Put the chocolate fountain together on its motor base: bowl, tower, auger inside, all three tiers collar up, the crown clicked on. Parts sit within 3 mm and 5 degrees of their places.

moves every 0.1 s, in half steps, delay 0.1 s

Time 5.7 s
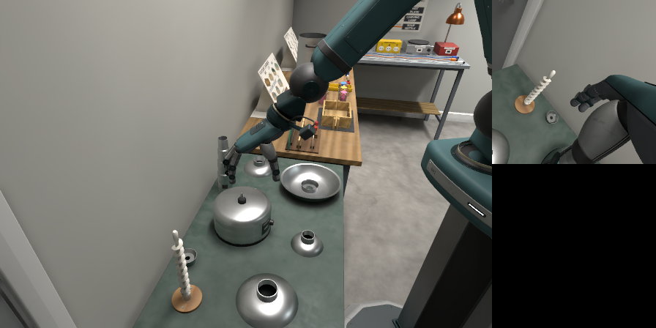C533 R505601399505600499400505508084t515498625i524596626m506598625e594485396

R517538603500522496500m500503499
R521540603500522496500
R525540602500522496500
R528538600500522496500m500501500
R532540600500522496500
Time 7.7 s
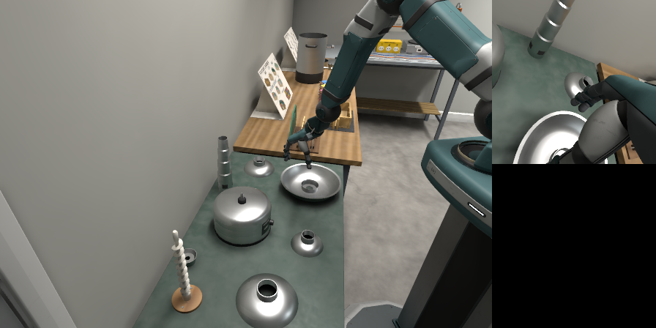C533 R549651489508599490438513577088t515496624i524598626m506598625e587513448

R560570549508518505500
R552566540508514505500
R543558531510510505500
R530544522510506505500
R517530513506504503500
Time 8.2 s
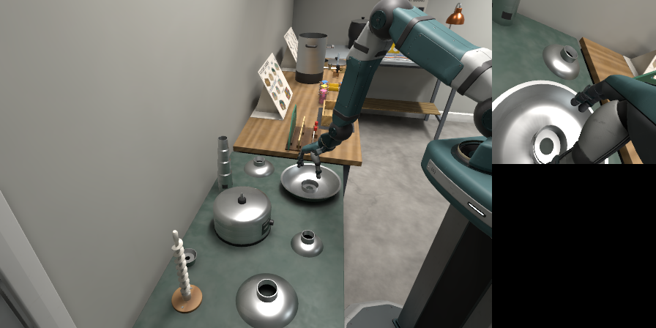C533 R563669502501600498450503586088t515496624i524598626m506598625e591531463

R508516505504502502500
hold
hold
hold
R500518500t500505500i500497499m500495500
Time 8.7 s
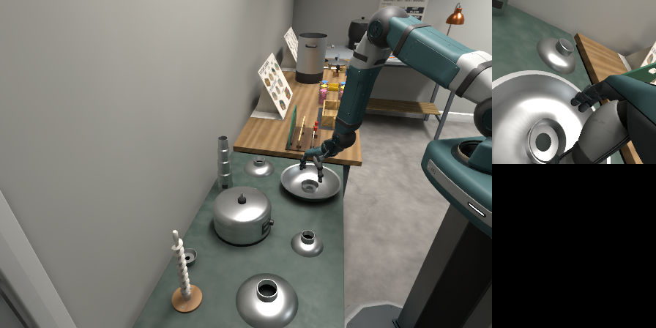C533 R564672503500600500451500587088t515496624i524598626m506598625e591533464

R500538500
R500554500t500504500i500497500
R500560502t500504500m500498500
R500550500t499500500i500499500
R500534500t500499500i500499500
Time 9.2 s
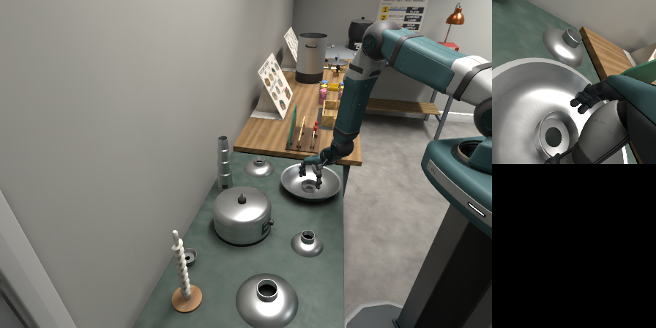C533 R564683503500600500451500587078t516501624i524595626m506594625e590543466

R500516498
R500504500
hold
Rt500506500i500495500m500494500
Rt500512500i500489500m500488500
Ri500489500m500488500
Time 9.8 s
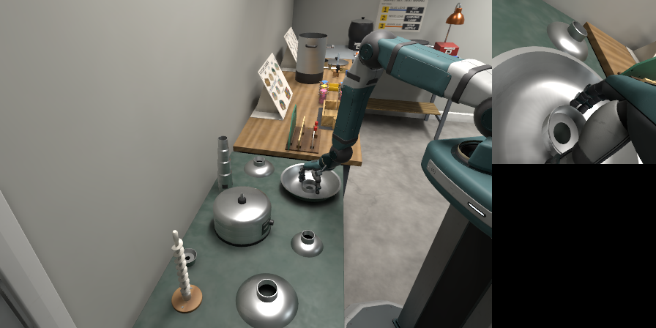C533 R564687503500600500451500587077t515501624i523593626m506592625e589548467

Rt500506500i500489500m500495500
Ri500499500
Rt500516499i500495500m500493499
Rt501528497i499490499m500488498
Rt502531496i499487499m500486497
R500500500t502531495i499485498m500484496
Rm500483497
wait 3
R500484500
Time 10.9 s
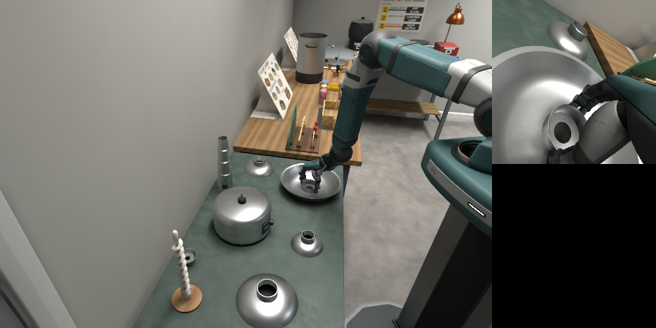C533 R564687503500600500451500587061t516508624i524584625m506584625e589548467

R500466500
R496442498
R491424493500498500500
R479410486500494500500
R468406477500492500500
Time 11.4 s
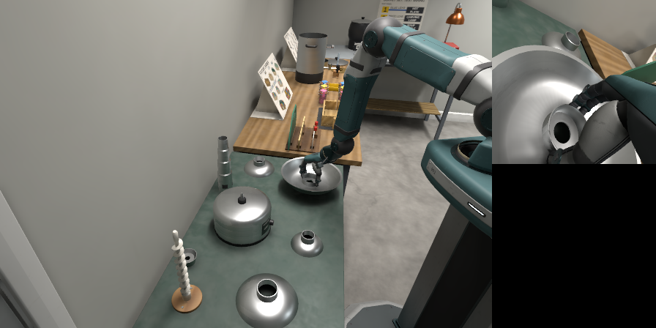C533 R564677503500600500450500587061t516508625i524584625m506584625e590537465

R455412466498488500500
R444420458498484500500
R434430451500482500500
R427438446500480500500
R423448442500478500500
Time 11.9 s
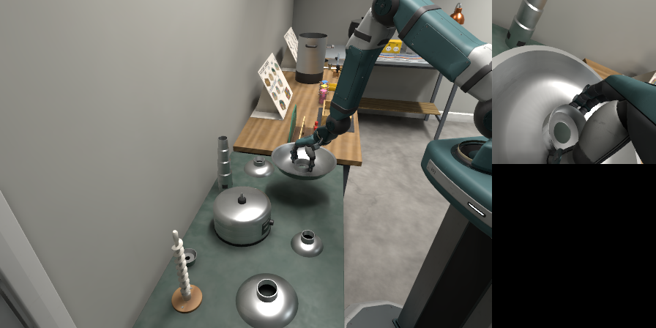C533 R551655493500600500440500580061t516508625i524584625m506584625e587518452

R419456439500478500500
R417464439498478500500
R414468437498478500500
R414474435500478502500
R412478435500478502500
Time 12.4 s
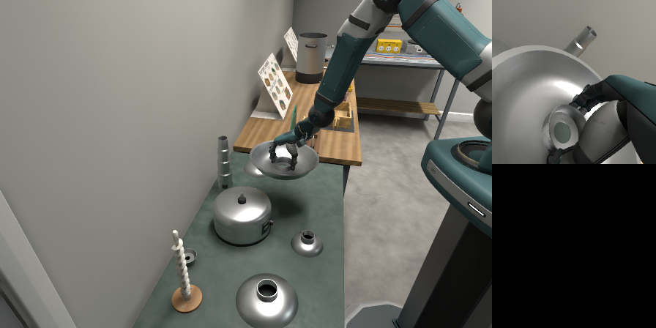C533 R531644478501600500425501566061t516508625i524584625m506584625e580510439

R412484433500478500500
R414490433498480500500
R414500435500480502500
R419508439500482502500
R433520447500486500500
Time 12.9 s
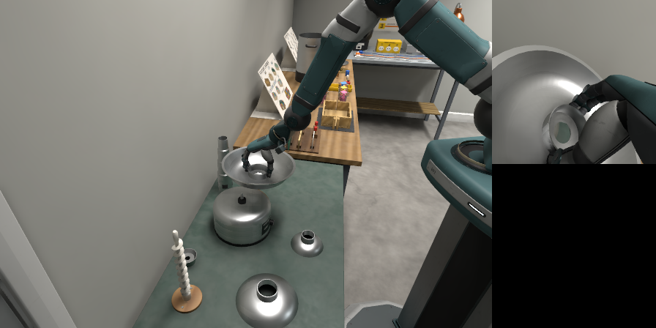C533 R506641459500600500413500549061t516508625i524584625m506584625e569512427

R450526460500490500500
R472530476500494500500
R487526487
R496514494
hold
